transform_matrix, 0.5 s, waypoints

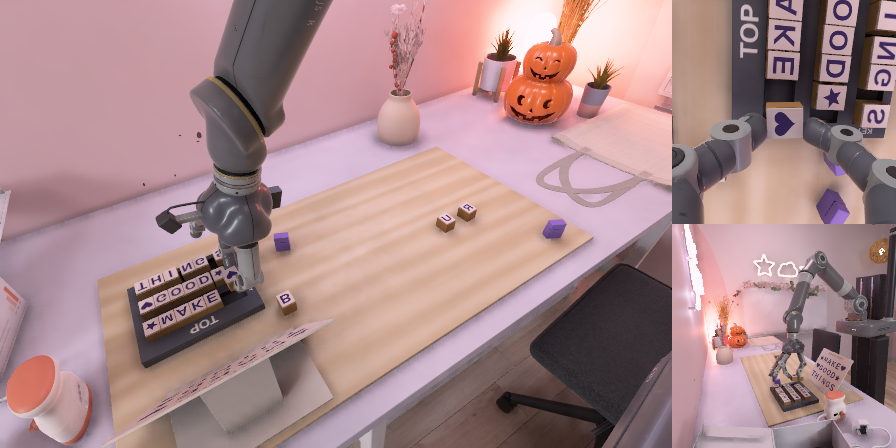R 622 124 81, 15 20 -97, 99 -11 13, 24, tips 0 -24 176, 30 108 169, 0 23 178, -30 108 169. Base. Camera 208 214 510, 61 -44 -66, -62 -78 -5
matrix: 0.077 0.986 0.146 0.622 0.974 -0.106 0.198 0.124 0.211 0.127 -0.969 0.081; gripper: 0.024; thumb: 0.000 -0.024 0.176; index: 0.030 0.108 0.169; middle: 0.000 0.023 0.178; ring: -0.030 0.108 0.169
base: 0.000 0.000 0.000

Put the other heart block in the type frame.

matrix: 0.103 0.982 0.158 0.621 0.972 -0.133 0.194 0.127 0.211 0.134 -0.968 0.075; gripper: 0.009; thumb: 0.000 -0.020 0.175; middle: 0.000 0.017 0.176; ring: -0.030 0.109 0.169
